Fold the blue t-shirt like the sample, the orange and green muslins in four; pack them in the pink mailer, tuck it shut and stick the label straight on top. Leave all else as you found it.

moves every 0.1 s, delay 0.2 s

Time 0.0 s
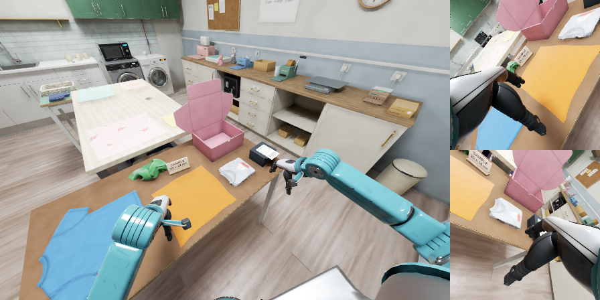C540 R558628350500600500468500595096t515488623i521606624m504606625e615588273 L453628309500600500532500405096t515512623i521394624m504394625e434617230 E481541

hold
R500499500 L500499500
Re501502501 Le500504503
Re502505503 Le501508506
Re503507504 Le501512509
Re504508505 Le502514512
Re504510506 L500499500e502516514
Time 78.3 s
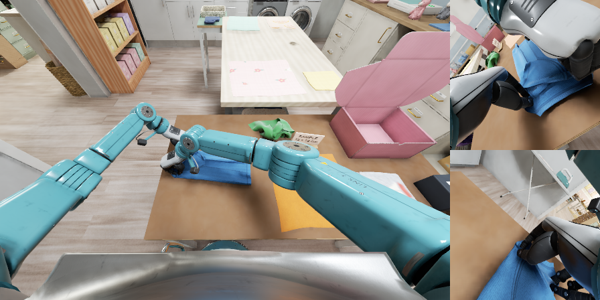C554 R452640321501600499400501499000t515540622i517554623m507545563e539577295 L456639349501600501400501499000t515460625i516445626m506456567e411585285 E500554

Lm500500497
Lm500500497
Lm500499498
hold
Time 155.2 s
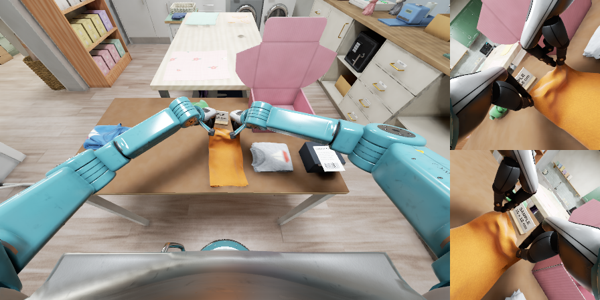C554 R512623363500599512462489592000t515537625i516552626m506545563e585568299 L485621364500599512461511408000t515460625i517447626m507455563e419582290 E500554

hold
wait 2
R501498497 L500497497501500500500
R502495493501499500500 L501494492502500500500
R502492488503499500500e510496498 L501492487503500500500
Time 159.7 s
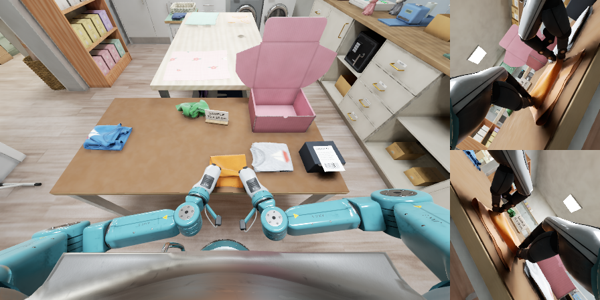C554 R519635317500578562461442572000t515537625i518552626m506544566e600591272 L490635320500578563461558428000t515460625i516446626m507456565e409604256 E500554

Rt500492500i498515500 Lt500511500i499489499m500500504
Rt500494500i499509499m500500502 Lt500508500i499492500m500500502
Rt500498500i500501499m500500501 Lt500502500i500498500m500500502
Rm500500501 Lm499500502
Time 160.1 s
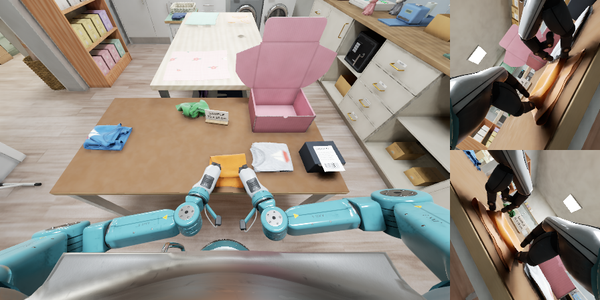C554 R519635317500578562461442572010t515530624i515565625m506544573e600591272 L490635320500578563461558428009t515471624i515436625m507457571e409603256 E500554

Lm499500502
Ri500499500 Lm500500502
Lm500500502
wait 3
R500500498499500500500 L500500498498500500500
R500500496496501500500 L500499496495500500500
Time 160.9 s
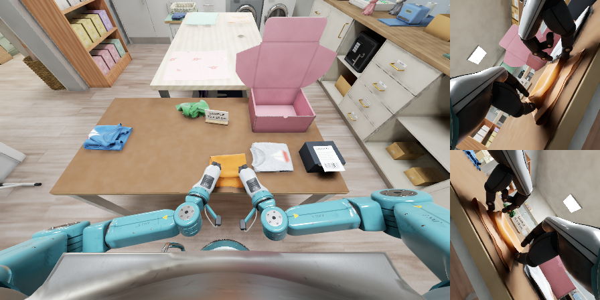C554 R519635317500578562461442572009t515530625i515564625m506544574e600591272 L490635320500578563461558428008t515470624i516436625m506457574e409603256 E500554

R500499494493501500500 L500499494492500500500
R500499493490500500500 L500499492490499499500
R500499493488500500500 L500498491488499499500
R500499492487500500500 L500498491486500500500
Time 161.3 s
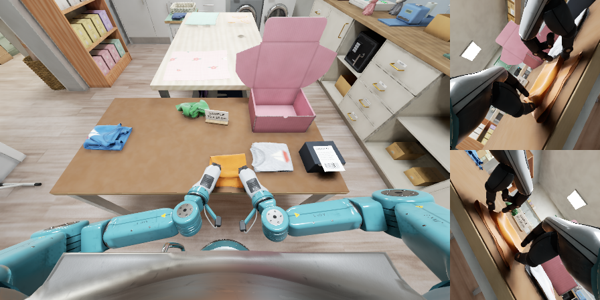C554 R519635315500584555461449577009t515530625i515563625m506544574e601590272 L490635317500584555462550423008t515470624i516436625m506457574e409603256 E500554

R500497493486500499500e503491509 L499497493485501501500e498495511
R500494495485499499500 L499495494485502501500e498493514
R500491497485498499500 L498492495485502501500e497492515
R501489497485497499500 L497489496486503501500
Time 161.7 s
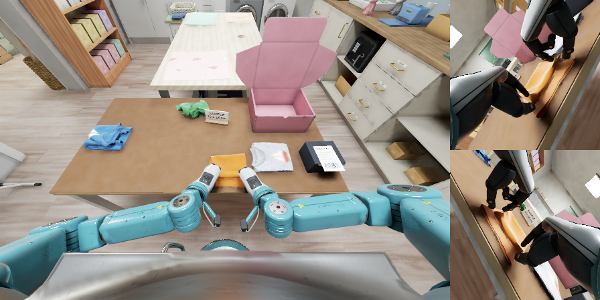C554 R520634311501593537460466585009t515530625i515563625m506544574e602587275 L490634313500593536461533414008t515470624i516436625m506457574e408601260 E500554

R502487499487497499500 L495488499487503501500
R502487502489497500500 L493488501488503500500
R503487505490497500500 L491487504490502500500
R505486508490498500500 L488486507491502500500
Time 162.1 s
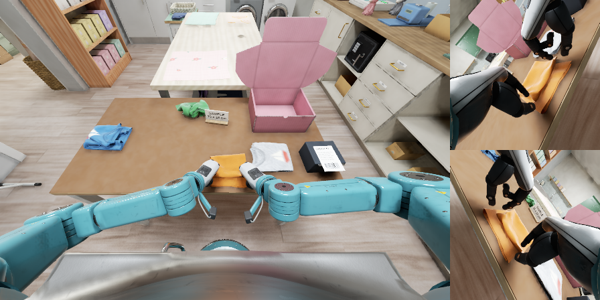C554 R520630310500598519456483588008t515530625i515563625m506544574e605580279 L488630312500598517457516411008t515470624i516436625m506457574e406597266 E500554

R507484512491498500500 L485484510491502500500
R508483514492498500500 L483484511492502500500
R509484515494499500500 L483484512494502500500
R508485515495499500500 L484485512495501500500
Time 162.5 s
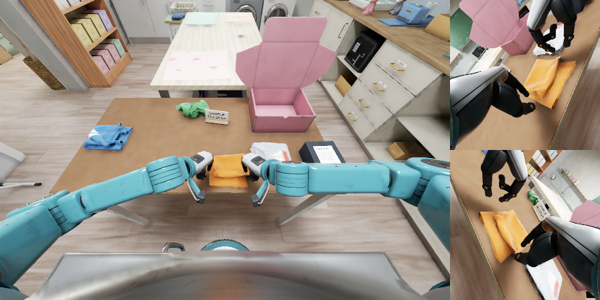C554 R523623314500600506453495588008t515530625i515563625m506544574e608572282 L482623315501600505454505411008t515470624i516436625m506457574e401591270 E500554

R507488512 L487488510497501500500
R505492509498499500500e504488503 L491492507498501500500
R502496505 L495496504
R501498502
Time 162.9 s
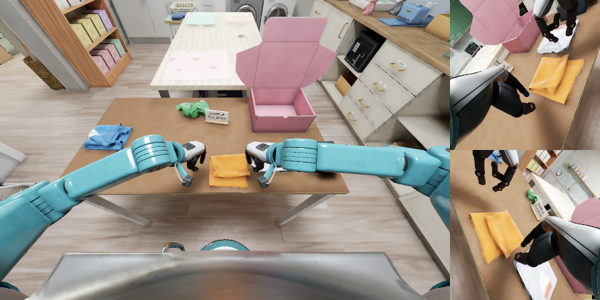C554 R526618319500600501452499588008t515530625i515563625m506544574e610566284 L476618319501600500452500412008t515470624i516436625m506457574e397586273 E500554

hold
L500500500
hold
L502500502500499500500i500499500
L506501504499497500500t500495499i500504499m500500499
R502501500 L511503507498495501500t500499500i499500500m500499500
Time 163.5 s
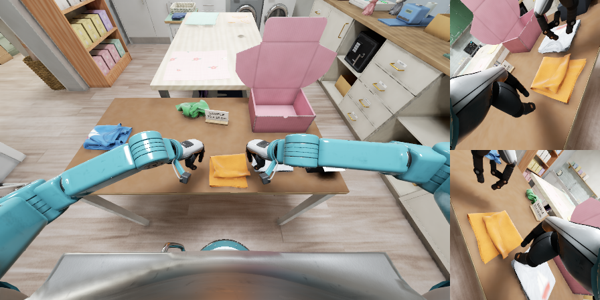C554 R526618319500600501452500588008t515530625i515563625m506544574e610566284 L476618319501600500453500412008t515470624i516436625m506457574e397586273 E500554

R504501501 L515505510498493501500t500497500i500502500m500500499
R506500502 L518507513497491501500t501492498i501507498m500500498
R508499502 L520509514497489501500t500500501i500499500m500500501
R510499502 L521510514497489501500t500495499i500505499m500500499
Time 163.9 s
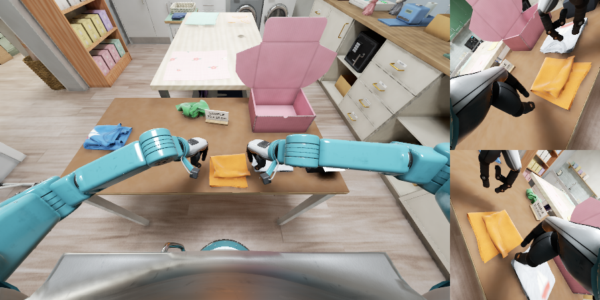C554 R527618320500600500452500588008t515530625i515563625m506544574e611565283 L482620323500600496462496408003t516466624i516439625m506456573e406589278 E500554

R513499502 L520512514497489501500t499506501i499496502m500500502e529505511
R514498503 L518514513497489501500m500500501e527504509
R516498503 L516515511498489501500e525504506
R517498503 L514515510498489501500i500499500
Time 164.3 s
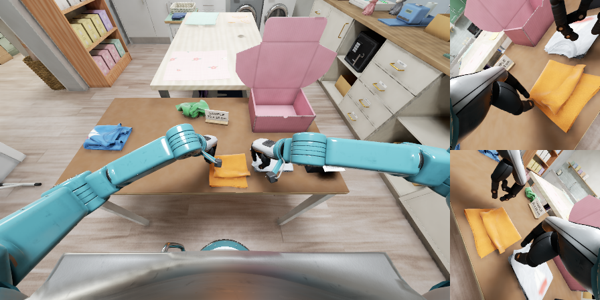C554 R532617321500600501452500588008t515530625i515563625m506544574e615563280 L490625329499600491478491403004t515467624i515439625m506457574e419591282 E500554

R517498503 L513516509498490501500
R518498503 L511518507498491501500
R519497504 L509518506499491501500
R517497503 L506515504499493500500
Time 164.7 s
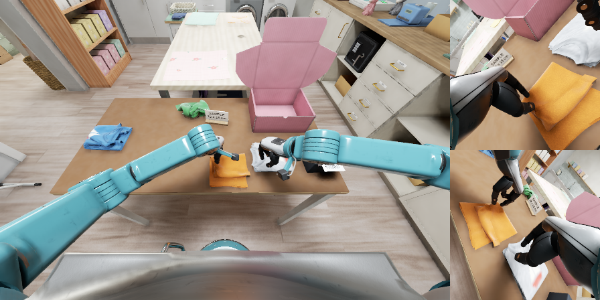C554 R540617322500600501452500588008t515530625i515563625m506544574e620560275 L496632333499599487492487401007t515469624i516438625m506456574e428593284 E500554

R514498502 L504512503500495500500
R509498501 L502508502
R504499501 L501503500500499500500
hold
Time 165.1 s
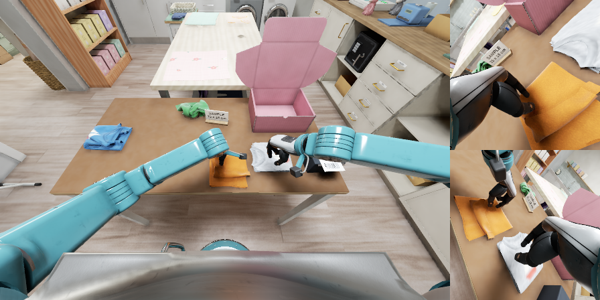C554 R546616323500600501452500588008t515530625i515563625m506544574e624558271 L498637334500599487500487401007t515469624i516438625m506456574e433595283 E500554

L500500500
hold
hold
L500502500
L500504499
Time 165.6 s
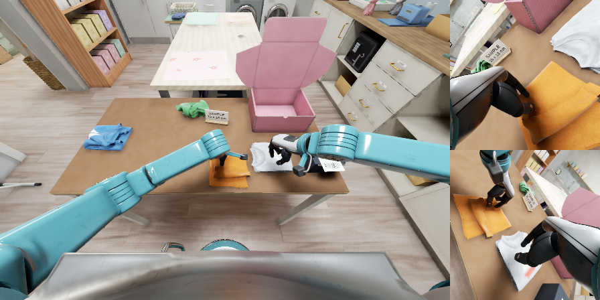C554 R546616323500600501452500588008t515530625i515563625m506544574e624557271 L498637334500599486501486401007t515469624i516438625m506456574e433595283 E500554

L500505499
L500505499
L500504500
hold
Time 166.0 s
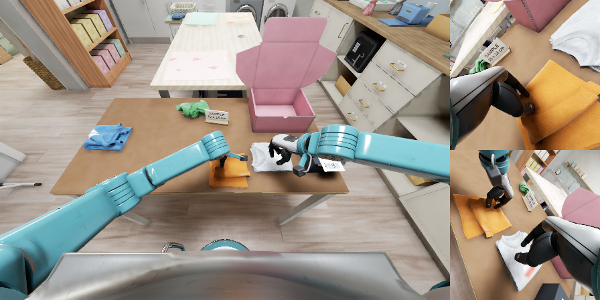C554 R546616323500600501452500588008t515530625i515563625m506544574e624558271 L498639334500599486501486401007t515469624i516438625m506456574e433595282 E500554

hold
L500502499
hold
Li499498500
Li499498501
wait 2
L499501499t500506500i499491500
L499501497t500512500i499483500
L499501496t501516500i500475499
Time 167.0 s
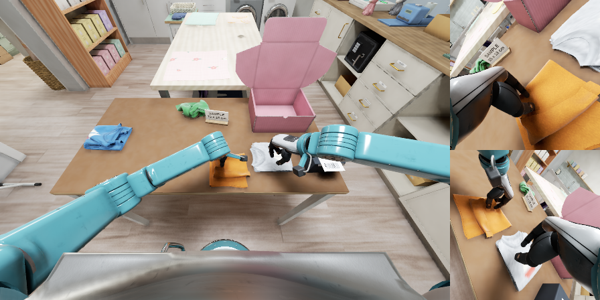C554 R546616323500600501452500588008t515530625i515563625m506544574e624558271 L498639334500599487501487401008t515470624i515438625m506456575e433595282 E500554

L500500497t500518500i500470498
L499501497t500519500i501468496
L499501497t500518500i502470495
L499501496t500512500i502479496
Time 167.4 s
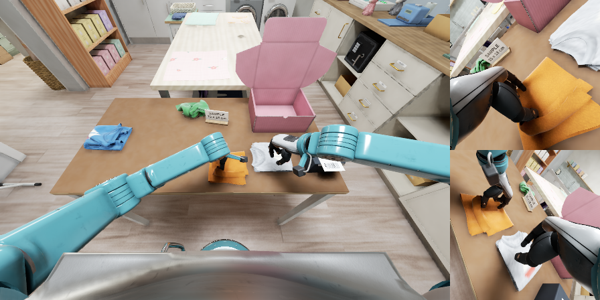C554 R546616323500600501452500588008t515530625i515563625m506544574e624558271 L498638332500599487501487401049t515493624i515402623m506456575e432596282 E500554

L500501496
L500500497i500499500
L500500497i499505502
L500500497t500499500i499511504
